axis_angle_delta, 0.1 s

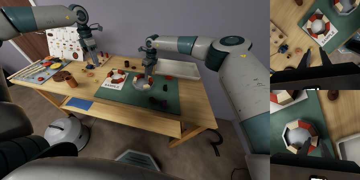R 705 31 45, 0 0 -100, 86 -51 0, 39. L 610 390 174, -1 0 -100, -65 -76 1, 39. Camera 133 18 520, 64 13 -75, 21 -98 0

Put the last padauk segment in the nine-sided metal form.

right position: -0.1 0.0 1.7; rotation: -0.12 0.13 0.99 0.5
left position: 0.0 0.0 0.0; rotation: 1.00 0.00 0.00 0.1
